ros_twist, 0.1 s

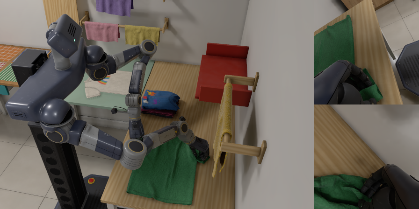R 633 55 826, 0 0 -100, 98 21 0, 12, tips 15 32 124, 21 60 125, 4 58 125, -12 59 122, -28 61 109. L 281 98 825, -9 25 -96, -30 92 27, 24, tips 15 -25 124, 21 -64 126, 4 -66 125, -12 -66 121, -28 -71 110. Base. Camera 591 -945 1982, -13 75 -64, 99 17 0

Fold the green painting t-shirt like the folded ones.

right_twist: {linear: {x: -0.013, y: 0.000, z: 0.003}, angular: {x: 0.00, y: 0.00, z: 0.00}}
right_gripper: {position: 0.004}
right_thumb: {thumb_x: 0.001, thumb_y: 0.017, thumb_z: 0.000}
right_index: {index_x: 0.000, index_y: -0.021, index_z: 0.000}
right_middle: {middle_x: 0.000, middle_y: -0.015, middle_z: 0.001}
right_ring: {ring_x: 0.000, ring_y: -0.015, ring_z: 0.000}
right_little: {little_x: -0.001, little_y: -0.015, little_z: 0.000}
left_twist: {linear: {x: 0.003, y: -0.007, z: -0.003}, angular: {x: 0.00, y: 0.00, z: 0.00}}
left_gripper: {position: 0.016}
left_thumb: {thumb_x: 0.000, thumb_y: 0.000, thumb_z: 0.000}
left_index: {index_x: 0.000, index_y: 0.017, index_z: 0.000}
left_middle: {middle_x: 0.000, middle_y: 0.015, middle_z: 0.000}
left_ring: {ring_x: 0.000, ring_y: 0.015, ring_z: 0.000}
left_little: {little_x: 0.010, little_y: 0.035, little_z: 0.000}
cmd_vel: {linear: {x: 0.000, y: 0.000}, angular: {z: 0.00}}
